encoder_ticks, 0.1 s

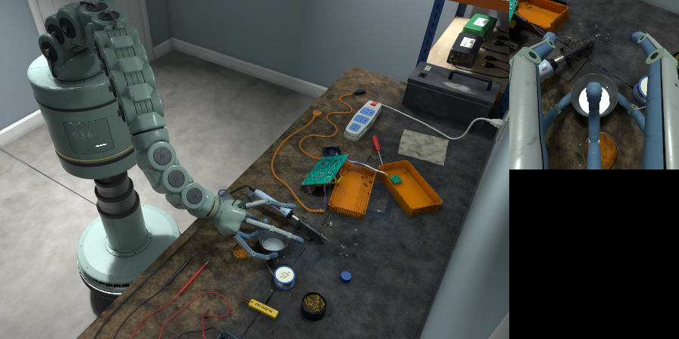R joints -47 31 16 12 77 16 15, 537 485 40, 9 76 -64, 53 -58 -62, 109, tips 0 -100 191, 95 -31 192, 25 35 193, 23 -31 116, -40 -13 193. Torso joints 204. Camera 1261 266 969, -73 16 -67, 21 98 1
1517,2398,2230,2189,2920,2232,2222,109,0,-100,191,95,-31,192,25,35,193,23,-31,116,-40,-13,193,204

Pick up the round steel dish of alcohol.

1517,2398,2230,2189,2920,2232,2223,94,0,-100,192,95,-31,192,18,24,192,22,-31,116,-28,-9,192,204
